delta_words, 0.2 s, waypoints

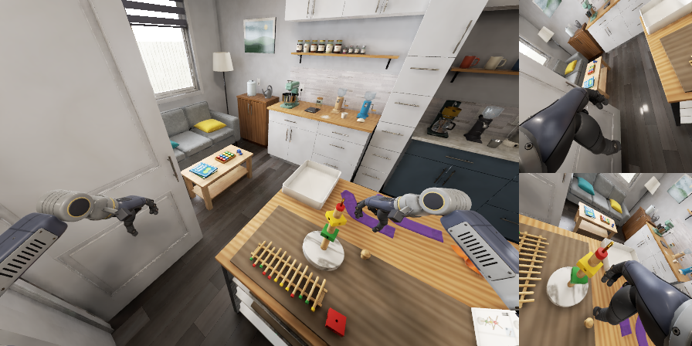R 385 514 387, 0 100 0, -38 0 93, 50, tips 15 14 124, 24 79 125, 6 79 126, -10 40 66, -21 39 59. L -400 498 376, -3 100 2, -20 1 -98, 74, tips 15 -2 124, 24 -91 125, 7 -91 126, -10 -40 66, -21 -39 60. Base. Head 0 37. Camera 1711, 0 61 80, 100 0 0

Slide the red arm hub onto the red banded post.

R left 4 down 36 near 29 ccw 17 open 4t500498500i500501500m500502500r500500500l500500500 L left 1 down 1 tipaway 0 close 1t500500500i500500500m500500500r500500500l500500500 B500500500 E500500
